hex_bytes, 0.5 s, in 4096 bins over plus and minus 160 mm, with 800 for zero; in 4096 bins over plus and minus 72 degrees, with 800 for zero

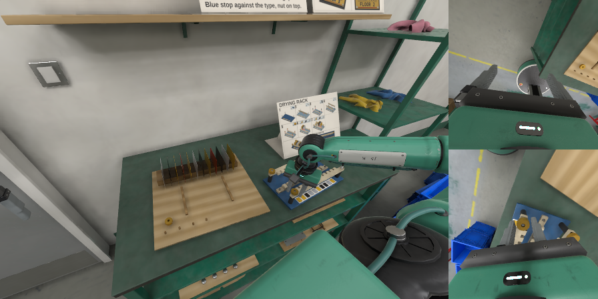R 272 537 423, 0 100 0, -85 0 53, 34. L -508 360 186, 0 100 0, 85 0 53, 110. Base. Head -32 38. Camera 624, 0 62 78, 100 0 0

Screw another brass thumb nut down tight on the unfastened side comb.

8057F98008007FB18DB05800800800800800800000800800800800800
